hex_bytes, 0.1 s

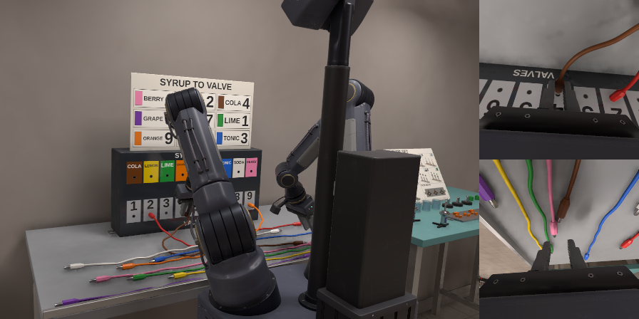R 262 414 1325, 45 85 28, -52 0 85, 29. L -170 398 1384, -27 85 45, -86 0 -51, 14. Base. Camera 475, 1 14 99, 100 -5 0

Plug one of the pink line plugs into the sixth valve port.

800800800800800800BC47E17FF811800800800FFE800800800
